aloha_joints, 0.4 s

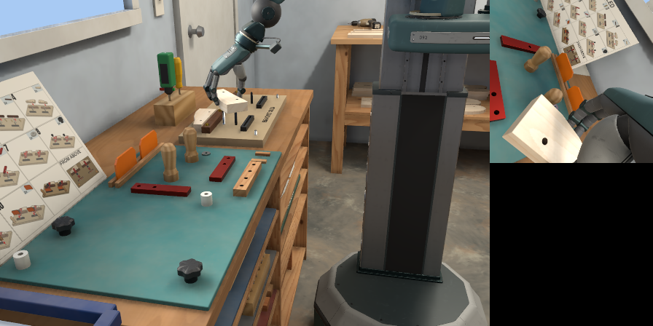R joints 70 42 113 -11 -17, 236 -505 956, -15 -6 -99, 56 -83 -3, 47, tips 15 15 124, 23 77 125, 6 75 125. Torso joints 756. Base. Camera 1401 -146 1284, -89 -24 -39, -25 97 -3
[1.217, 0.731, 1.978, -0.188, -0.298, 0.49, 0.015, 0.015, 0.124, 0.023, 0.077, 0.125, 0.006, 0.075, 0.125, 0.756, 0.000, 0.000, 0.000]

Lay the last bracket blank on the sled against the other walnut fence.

[1.217, 0.716, 2.002, -0.202, -0.298, 0.33, 0.016, 0.042, 0.118, 0.023, 0.063, 0.122, 0.006, 0.061, 0.121, 0.756, 0.001, 0.000, -0.077]
